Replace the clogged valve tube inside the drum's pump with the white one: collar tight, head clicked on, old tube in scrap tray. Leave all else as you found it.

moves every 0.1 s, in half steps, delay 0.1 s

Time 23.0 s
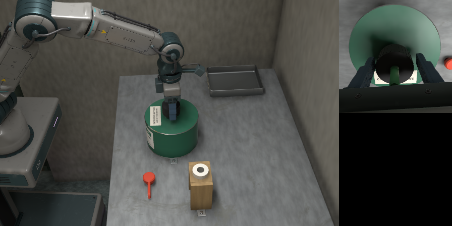C542 R495713485500600500480500402069e416618471

R500500500500620500500
R500500500500620500500
R500500500500620500500
R500500500500620500500e498498523
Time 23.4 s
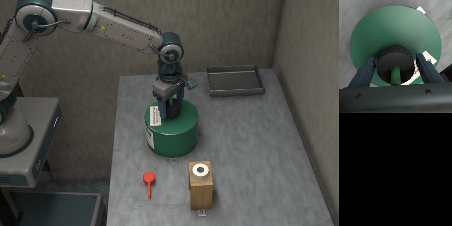C542 R495713485500600500414500449069e415617477

R500498500500612500500
R499498498500574500500
hold
R500502500
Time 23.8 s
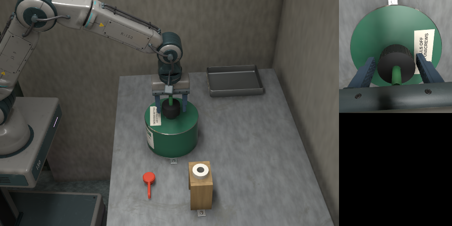C542 R495713485500600500400500500069e415617480

R498500501500500500460
R498500501500500500460
R500500500500500500460
hold
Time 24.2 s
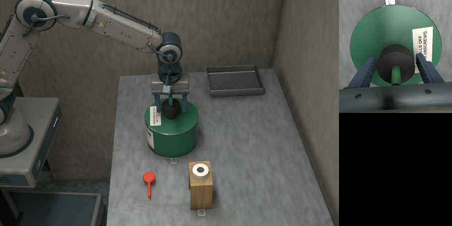C542 R495713485500600500400500500069e415617480

hold
R503498501500500500460
R503498501500492500490
R503498501500454500490
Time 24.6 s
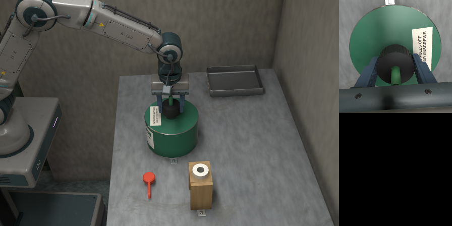C542 R494713485500600500400500500055e415617480

R503498501500410500490
R502496499500384500500
R500496500502378499500
R500496500502380499500
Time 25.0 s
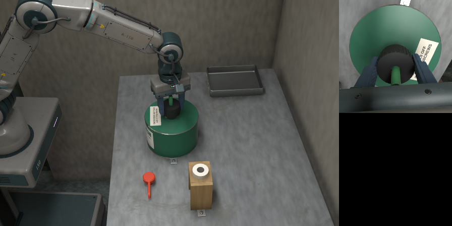C542 R495713485500600500424500435055e415617475

R500494500502380499500e502504466
R500494500502380499500
R499494498502380499500
R499492498503380501500
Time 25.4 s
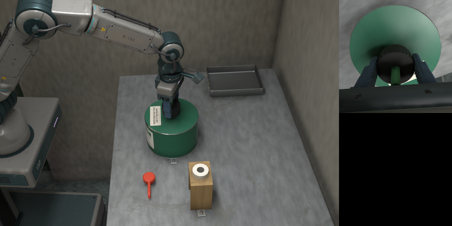C542 R495713485500600499487499401055e416618469

R499492498503380501500
R499492498503380501500
R498490497503380501500
R498490497503380501500e504512459
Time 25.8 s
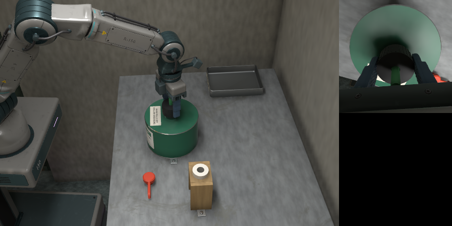C542 R495713485500600499565499424055e416620464

R500490496503380501500
R500490496503380501500
R500490496501380502500
R501490494501380502500
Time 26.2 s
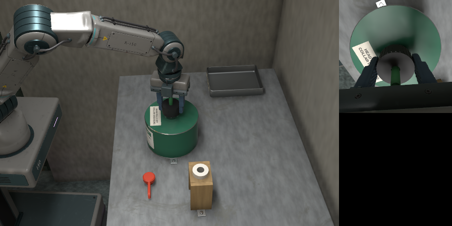C542 R495712485501600500600499497055e417622456

R501490494501380502500
R501490494501380502500e511524457
R501492494501380502500e511528457
R503492493501380502500e510528460
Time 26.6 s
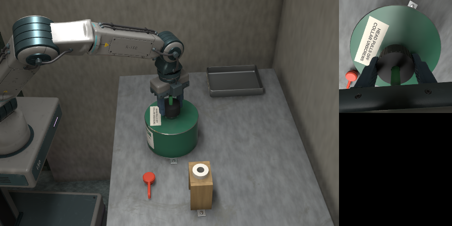C542 R494712485501600500562500579055e419627449

R503492493500388500500e512528466
R504492495500426500500
hold
hold
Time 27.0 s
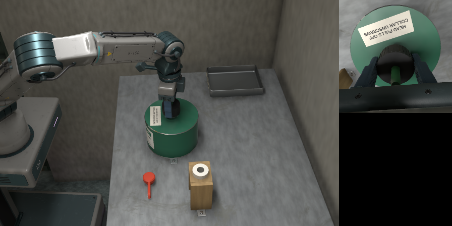C542 R494712485500600500513500599055e420630444

R504492495
hold
R504492495500502500514
hold
hold
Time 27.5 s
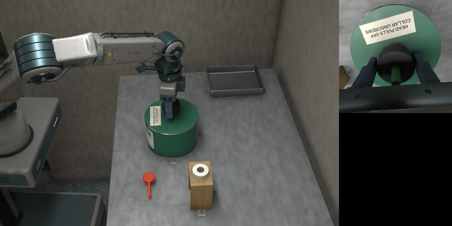C542 R495711484501600500513500599069e420630444

hold
R498502501498524501500
R499502503498568501500
R499500503500604500500
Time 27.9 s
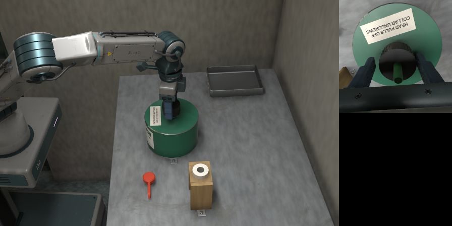C542 R495711485500600500542500591069e420629446

R499500503500618500500
R500502500500620500500
R500502500500620500500
R499502498500620500500e493482530
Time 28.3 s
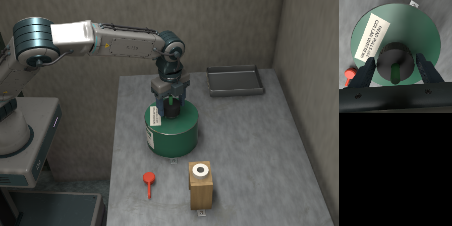C542 R495712485500600500595500531069e418624453

R499500498498620501500
R500500500498620501500
R501500502498620501500
R500500500500620500500
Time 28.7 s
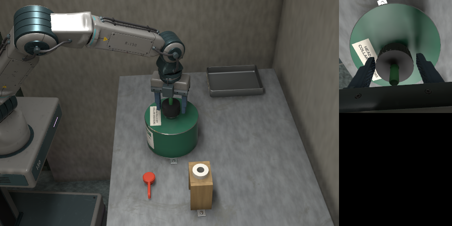C542 R495712485500600500587500450069e417621460

R502502499500620500500
R500502500500620500500
R500500500498620501500
R500500500498620501500e497494525
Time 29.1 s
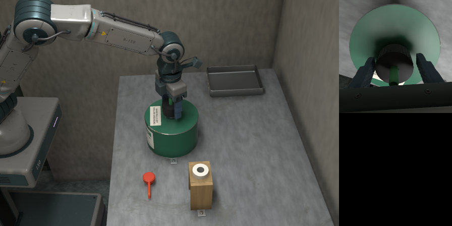C542 R495712485500600500531500405069e416619467

R500498500498620501500
R499500498500620500500
R498500501500620500500
R498500501500620500500
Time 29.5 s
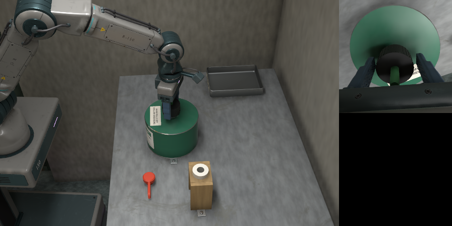C542 R495712485500600500442500419069e416618473

R500500500498620501500
R502498499498620501500
R500500500500618500500
R500500500499594498500
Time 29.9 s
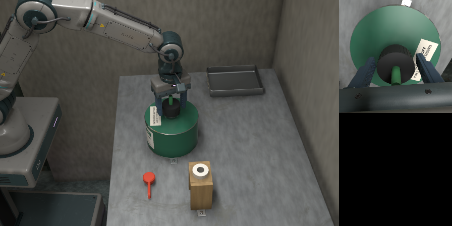C542 R495712485500600500402500478069e415617479

R500500500500550500500
R500500500500516500500
hold
R499500498500500500460
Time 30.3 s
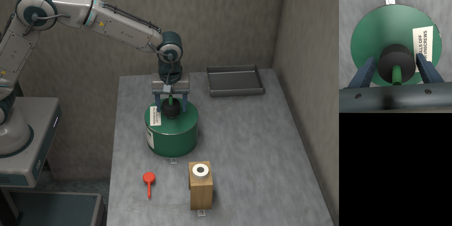C542 R495712485500600500400500501069e415617480

R500500500500498500460
R502500499500498500460
R502500499500498500490
R502500499500476500490
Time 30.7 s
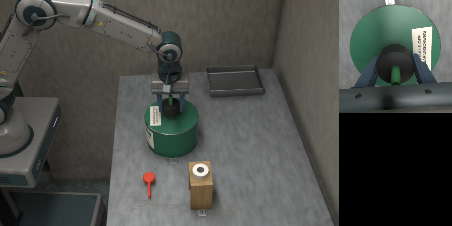C542 R494712485500600500400500499054e415617480

R502498499500432500490e500502478
R502498499500396500500
R500498500500380500500
R500496500500378500500
